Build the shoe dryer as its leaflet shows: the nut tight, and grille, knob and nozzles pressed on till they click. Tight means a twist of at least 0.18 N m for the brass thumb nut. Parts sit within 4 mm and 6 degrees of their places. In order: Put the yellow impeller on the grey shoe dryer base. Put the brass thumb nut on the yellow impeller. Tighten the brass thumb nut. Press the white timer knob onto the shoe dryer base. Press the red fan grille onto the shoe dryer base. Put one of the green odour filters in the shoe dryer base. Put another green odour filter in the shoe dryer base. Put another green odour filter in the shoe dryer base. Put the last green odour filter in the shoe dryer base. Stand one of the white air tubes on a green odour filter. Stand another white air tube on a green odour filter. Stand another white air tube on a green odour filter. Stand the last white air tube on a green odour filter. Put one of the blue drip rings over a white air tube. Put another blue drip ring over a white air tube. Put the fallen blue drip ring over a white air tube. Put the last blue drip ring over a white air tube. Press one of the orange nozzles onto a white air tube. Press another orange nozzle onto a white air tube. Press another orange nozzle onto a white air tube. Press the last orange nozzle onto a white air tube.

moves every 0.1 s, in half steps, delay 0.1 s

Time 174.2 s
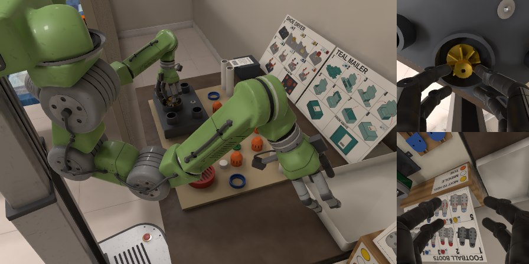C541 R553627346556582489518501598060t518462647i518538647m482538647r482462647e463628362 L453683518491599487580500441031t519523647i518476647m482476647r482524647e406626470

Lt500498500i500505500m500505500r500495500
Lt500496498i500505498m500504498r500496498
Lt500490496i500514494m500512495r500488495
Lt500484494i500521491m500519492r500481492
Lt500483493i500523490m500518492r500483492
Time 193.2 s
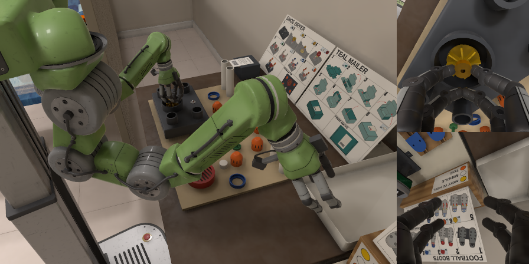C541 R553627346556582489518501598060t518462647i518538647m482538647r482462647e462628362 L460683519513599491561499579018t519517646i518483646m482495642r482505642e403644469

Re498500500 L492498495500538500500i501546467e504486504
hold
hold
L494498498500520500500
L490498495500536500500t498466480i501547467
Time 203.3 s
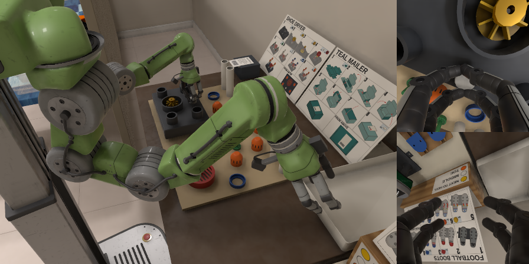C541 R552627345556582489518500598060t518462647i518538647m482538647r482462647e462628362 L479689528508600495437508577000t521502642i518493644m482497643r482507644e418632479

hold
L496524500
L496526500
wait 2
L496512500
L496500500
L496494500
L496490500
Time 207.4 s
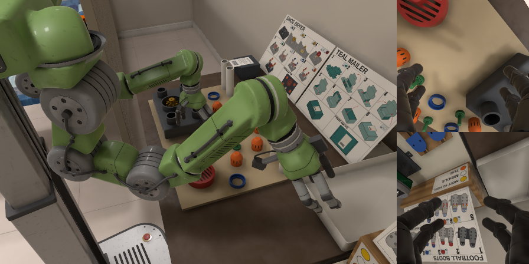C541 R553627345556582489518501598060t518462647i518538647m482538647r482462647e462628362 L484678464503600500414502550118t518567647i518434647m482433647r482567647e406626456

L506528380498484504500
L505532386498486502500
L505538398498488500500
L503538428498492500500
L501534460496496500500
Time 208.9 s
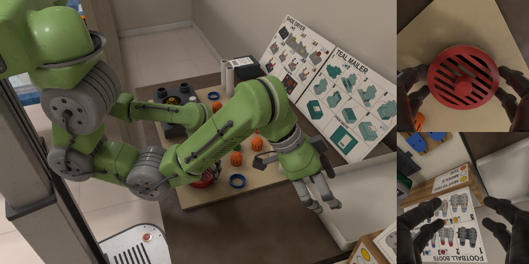C541 R553627345556582489518501598060t518462647i518538647m482538647r482462647e462628362 L486702428500600500406500535097t518556647i518443647m482443647r482556647e412631448

Lt500501501i500508501m500508501r500489501
Lt500486501i500528499m500528499r500468498
L498500502t500471499i500547492m500547492r500450491
Lt500467497i500552489m500552489r500445488
L498496502
L498474506i500550490m500550490
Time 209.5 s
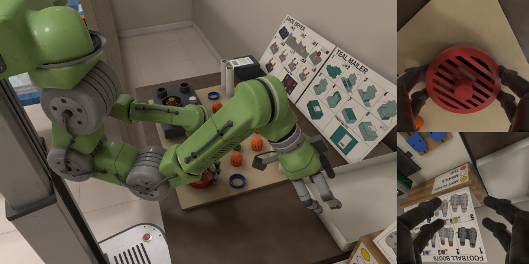C541 R553627345556582489518500598060t518462647i518538647m482538647r482462647e462628362 L486703428500600500406500535090t519554648i518448647m482448647r482554646e412632448

L499448516500502500500
L497430548500504500500t499469497m500549490e491486513
Re502498500 L496422584500506500500t499470498i500548491m500548491r500448490e489500519
Re500496500 L497428610500510500500t499472498i500546492m500546492r500450490e492502524
L498442622500512500500i500545492m500545492r500451491
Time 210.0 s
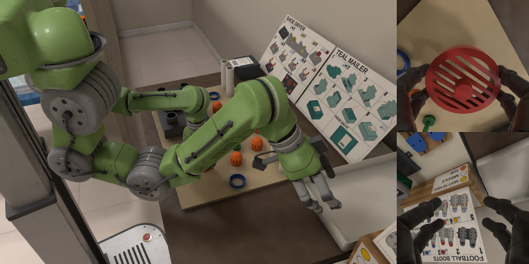C541 R553627345556582489518500598060t518462647i518538647m482538647r482462647e462628362 L486689439501600500407501538090t519554647i518448647m482448647r482554647e409630451

L494452628502512502500t499473499i500544493m500544493r500452492
L488458629502512502500
L476464629502512500500t499474499
L466470628502512500500
L454478625502512500500
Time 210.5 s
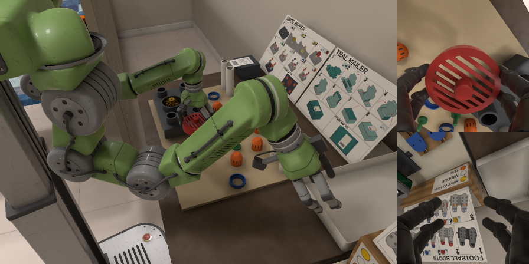C541 R553627345556582489518500598060t518462647i518538647m482538647r482462647e462627362 L483677473501600499412501548090t519554647i518447647m482448647r482554647e408627458

L442484620502512500500
L432492618502512502500
L426498613502512502500
L427508607502510500500
L429516600502508500500
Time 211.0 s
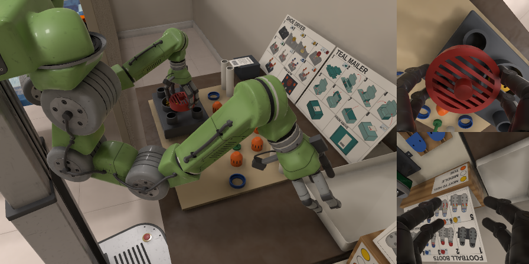C541 R553627345556582489518500598060t518462647i518538647m482538647r482462647e462627362 L467673505500600499418501558090t519554647i518447647m482448647r482554647e405627464

L449524571
L469528540504502500500
L485520517
hold
hold
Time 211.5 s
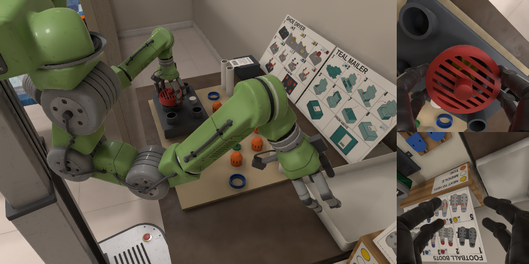C541 R553627346556582489518501598060t518462647i518538647m482538647r482462647e462627362 L456679521500600499421501561090t519554647i518447647m482448647r482554647e403632467

hold
L498502500
L498506500500502500500
L498516500
L500522500
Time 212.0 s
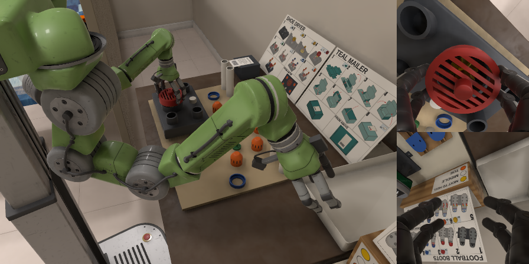C541 R553627345556582489518501598060t518462647i518538647m482538647r482462647e462627362 L456680521500600500421500561090t519554647i518447647m482448647r482554647e403632467

L500516500
hold
hold
L498508500
L498516500
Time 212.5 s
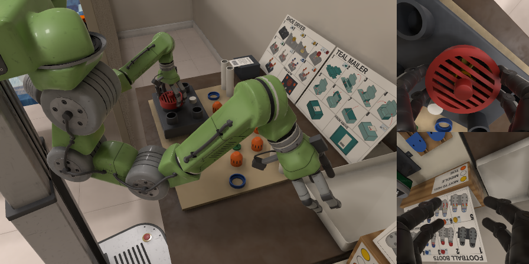C541 R553627345556582489518501598060t518462647i518538647m482538647r482462647e462627362 L456684521500600500421500562091t519554647i518447647m482448647r482554647e403634467

L498522500
L498528500i501543494m501543494r501452492
L498532500
L498534500t500474499i500543493m500543493r500453492
hold
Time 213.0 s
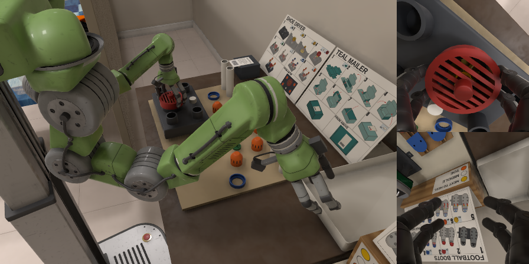C541 R552627344556582490518500598060t518462647i518538647m482538647r482462647e462627362 L456684521501600501421500562091t519554647i518448647m482448647r482554646e403634467

hold
L498516500
L498500500t499475499i500542494m500542494r500455493
L498496500
L498494500t499476499i500541494m500541494
hold
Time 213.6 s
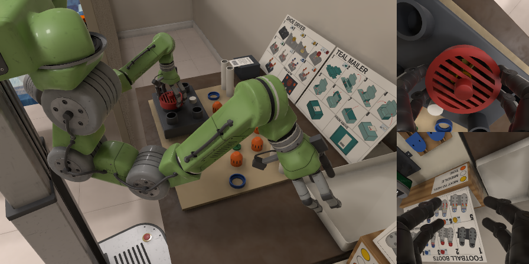C541 R553627346556582489518501598060t518462647i518538647m482538647r482462647e462628362 L456684521500600500421500562090t519554647i518448647m482448647r482554646e403634467

hold
Lt500488501i500521500m500521500r500477500
Lt501500500i500500501m500501500r500500501
L498494500t500501500i500499500m500499500r500501500
Lt500501500i500499500m500499500r500501500
Lt499502500i500499500m500499500r500501500
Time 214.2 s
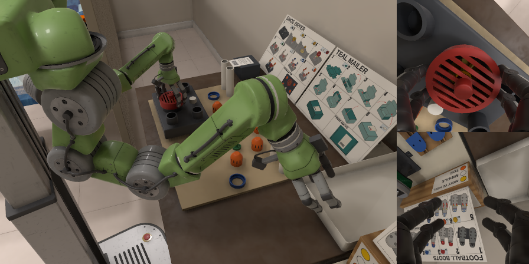C541 R553627346556582489518501598060t518462647i518538647m482538647r482462647e462627362 L456684521500600500421500562094t520556647i518445647m482446647r482556647e403634467

Lt500502500i500499500m500498500r500502500
Lt499506500i500494500m500493500r500507500
Lr500506500
Lt499503500m500496500r500502500
Lt500500499
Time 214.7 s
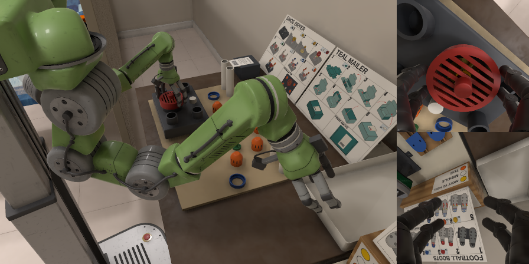C541 R553627345556582489518501598060t518462647i518538647m482538647r482462647e462627362 L456683521500600500421500562106t519562647i518440647m482440647r482562647e403633467

L498488500
L498464500
L498460500
hold
L498496498
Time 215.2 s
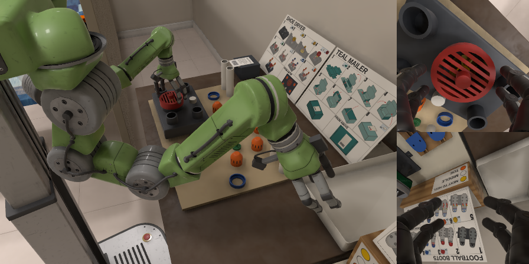C541 R553627345556582489518501598060t518462647i518538647m482538647r482462647e462627362 L456677521500600500421500562107t519562647i518439647m482439647r482561647e403631467

hold
hold
L506476498500498498500t500494500i500504500m500504500r500495500
L520454495502496498500t500488500i500510500m500510500r500490500e513484509
L561456488506494496500t500489500i500510500m500511500r500489500e533490514
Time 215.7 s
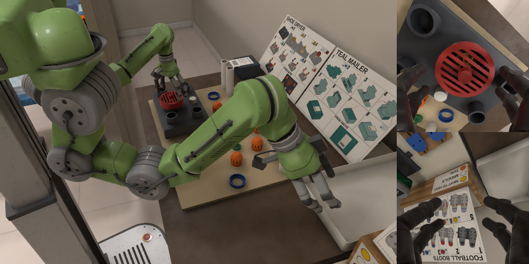C541 R553627346556582489518501598060t518462647i518538647m482538647r482462647e462627362 L457673521501600500420501561101t519558647i518441647m482441647r482559647e404629467

L603468483509492493500t500492500i500510500m500511500r500489500
L624488480513490491500t500496500i500510500m500511500r500489500
L628504478515488489500t500496500i500511500m500511500r500489500
L628512476515486489500t500495500i500511500m500511500r500488500
L626512476517486489500t500493500i500511500m500512500r500488500
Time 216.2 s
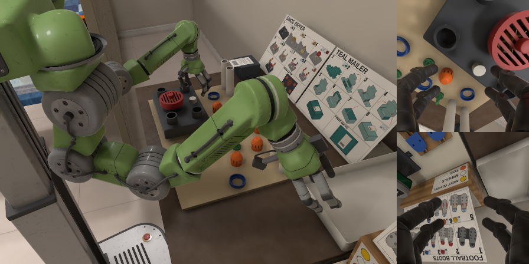C541 R553627346556582489518501598060t518462647i518538647m482538647r482462647e462628362 L487670517506599511415499553073t519546647i518457647m482458647r482541647e417627471

L626514476519486487500t500492500i500512500m500512500r500488500
L626514476519486487500t500490500i500512500m500512500r500488500
L626514476517488487500t500488500i500512500m500507500r500493500
L626516478517488489500t500488500i500506500m500506500r500494500
L620522480515490491500t500489500i500505500m500505500r500496500
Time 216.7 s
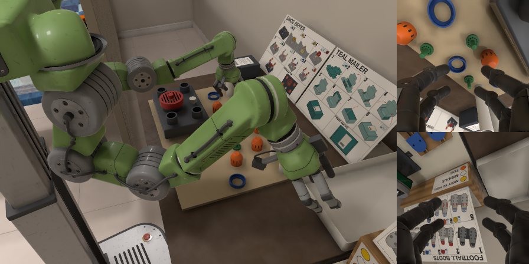C541 R553627345556582489518501598060t518462647i518538647m482538647r482462647e462628362 L523674511511596527409499541041t519531647i518475647m482474647r482526647e440624471

L609528481513492491500t500492498i500514496m500515496r500485496
L577532487511494493500t500498500i500502500m500502500r500498500
L543532493506498494500t500499500
L516522497502500494500i500495501m500495501
hold
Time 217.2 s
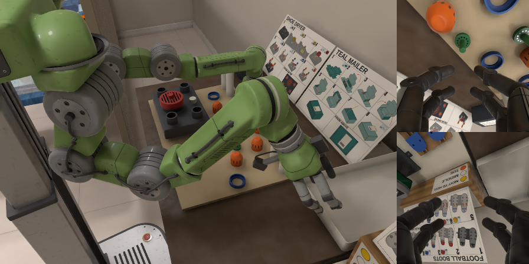C541 R553627345556582489518500598060t518462647i518538647m482538647r482462647e462628362 L545682507512592536406499535027t519523646i518480647m482479647r482520647e461613469

L496502502
hold
hold
R498508500 L496508502e500510500
R498522500e500522500 L496522502e502524500
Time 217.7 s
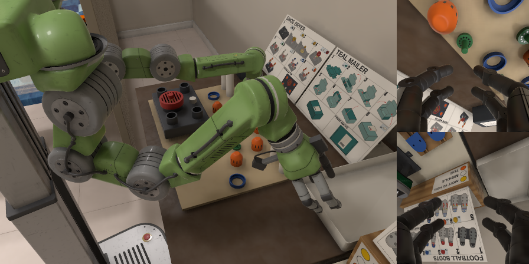C541 R553627345556582489518501598060t518462647i518538647m482538647r482462647e462628362 L545682507514592536406500535028t519522646i518478647m482478646r482521647e461614469

R496530502e500530500 L496530502e504532500
R496524502e500526500 L498526500e504526500
R498512502e500514500 L498514500e504514500
Re500504500 Le502502500
hold
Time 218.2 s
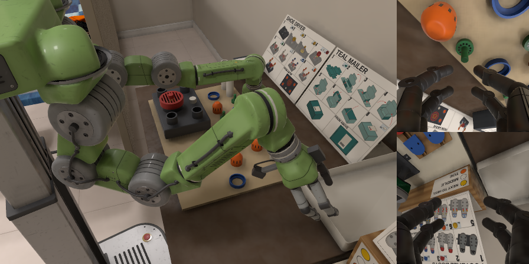C541 R553633345556582489518501598060t518462647i518538647m482538647r482462647e462633362 L545689508514592536406500535028t519522646i518478647m482478646r482521647e461620469

hold
hold
L494514502t500499500i500501500m500501500r500498500
L494530504t500496500i500505500m500504500r500495500
L494534502r500495500
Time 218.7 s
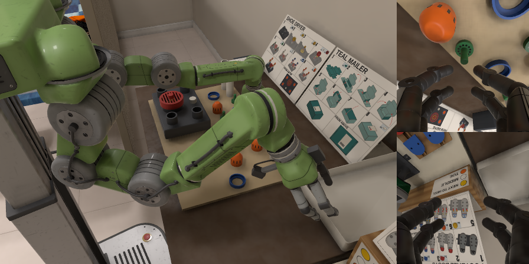C541 R553633345556582489518500598060t518462647i518538647m482538647r482462647e462633362 L545691508514592536406500535027t519522646i518479646m482479646r482521647e461621469

L496526500t500496500i500505500m500504500r500494500
L496512500500500500500t500496500i500505500m500504500r500494500
R496498500 Lt500496500i500505500m500504500r500494500
Lt500496500i500505500m500504500r500494499
Lt500496500i500505500m500505500r500494499
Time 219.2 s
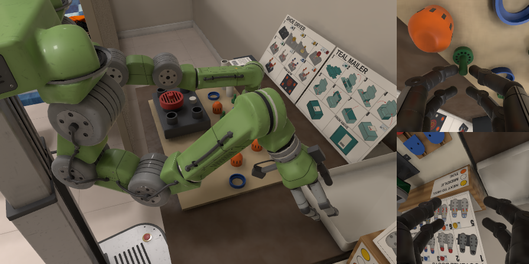C541 R553633345556582489518500598060t518462647i518538647m482538647r482462647e462633362 L544696508513592536406500535012t519515646i518486647m482485646r482512647e462621469

Lt500496500i500502500r500495500
Lt500501500i500500499m500505500r500496500
Li500500499m500505500r500496500
Lm500505500
Lm500505500
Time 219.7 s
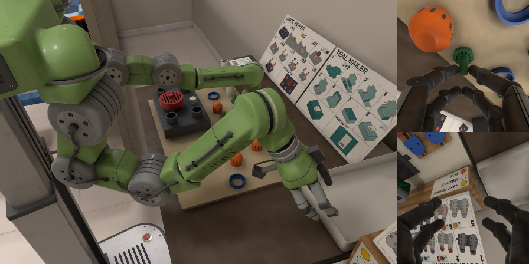C541 R553633345556582489518501598060t518462647i518538647m482538647r482462647e462633362 L544696508513592536406500535012t519515647i518487647m482491647r482506647e462621469

Lt500497499i500504499m500504498r500496498
Lt500493498i500509497m500508496r500491496
Lt500490496i500514494m500513493r500486493
hold
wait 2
L492472501500498500500
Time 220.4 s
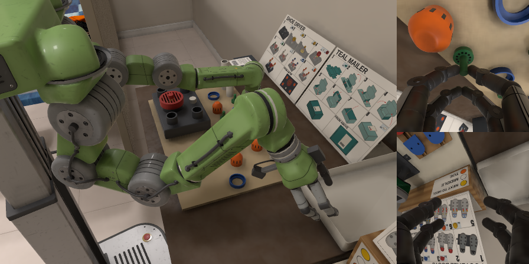C541 R553633345556582489518500598060t518462647i518538647m482538647r482462647e462633362 L544696508513592536406500535008t519513646i518489646m482493646r482504646e462621469

L484446503500496500500
L455428509500488500500
L423422517500480502500e444526500
L400430522500476502500
L390442525500472502500
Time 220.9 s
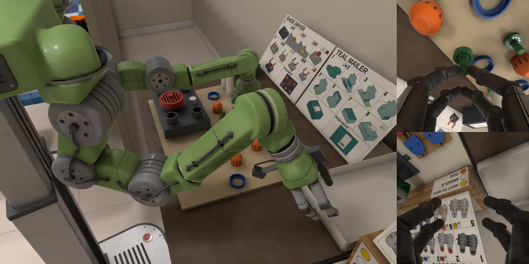C541 R553633345556582489518500598060t518462647i518538647m482538647r482462647e462633362 L536682510511592538404500527008t519513646i518489646m482493646r482504646e453625468

L384452522500470504500
L383458518500468504500
L381466508498466504500
L380470498498464504500
L379478486500464506500
